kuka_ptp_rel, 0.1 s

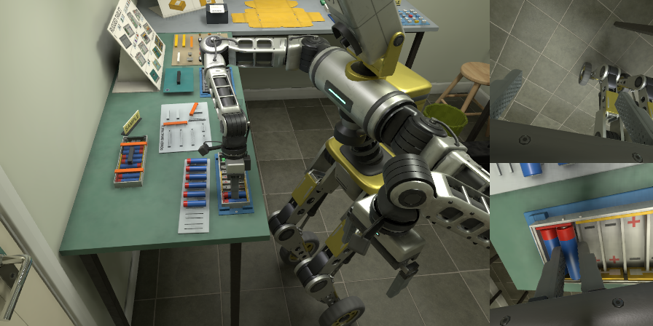R joints 90 29 -105 112 -100 62 -77, 386 -25 851, 8 25 -97, -29 -92 -26, 17. L joints 109 89 -80 118 -75 116 -144, 300 400 1059, 0 0 -100, 6 -100 0, 110. Torso joints 375. Base. Camera 658 625 1623, -31 -66 -68, -92 40 2

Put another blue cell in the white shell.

R: GRIP(17.0)
